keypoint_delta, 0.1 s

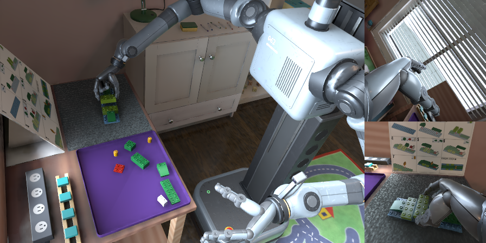R -238 795 938, 18 85 -50, -98 10 -18, 37, tips 17 10 124, 27 83 125, 6 45 64, -14 43 57. L 129 553 296, -96 -2 27, 27 -8 96, 96, tips 17 13 122, 29 -106 123, 6 -107 125, -18 -107 121. Base. Camera 849, 7 70 71, 99 -10 0

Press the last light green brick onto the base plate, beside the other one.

R500500500485501498515498503t505532494i497468493m500500500r500500500 L500500500 B500500500
